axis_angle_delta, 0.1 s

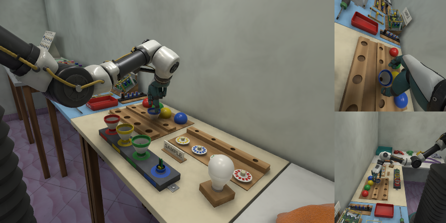R 616 -178 72, 0 1 -100, 62 78 0, 71, tips 14 4 124, 24 89 125, 6 90 126, -10 40 66, -21 39 60. Base. Camera 24 -666 372, 75 53 -39, 59 -80 4

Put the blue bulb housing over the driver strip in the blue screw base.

position: -0.1 0.0 -0.5; gripper: 6.2; thumb: 0.0 0.6 0.0; index: 0.0 -0.6 0.0; middle: 0.0 -0.5 0.0; ring: 0.0 0.0 0.0; little: 0.0 0.0 0.0
base: 0.0 0.0 0.0
